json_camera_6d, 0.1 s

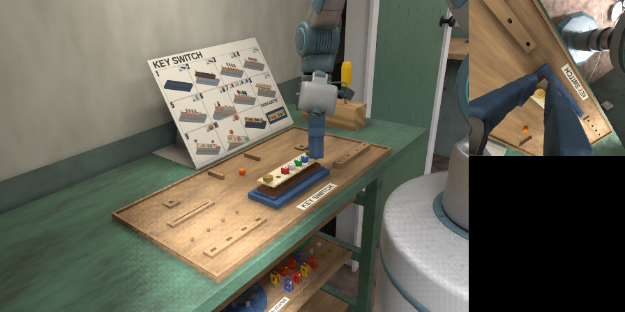R 185 -8 928, 4 97 23, -13 24 -96, 18. Camera 442, -6 -91 -40
{"arm": {"position": [0.185, -0.008, 0.928], "rotation": [0.991, -0.008, -0.131, -0.125, 0.238, -0.963], "gripper": 0.018}}

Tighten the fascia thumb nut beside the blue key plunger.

{"arm": {"position": [0.181, -0.006, 0.927], "rotation": [0.937, 0.086, -0.339, -0.350, 0.227, -0.909], "gripper": 0.008}}
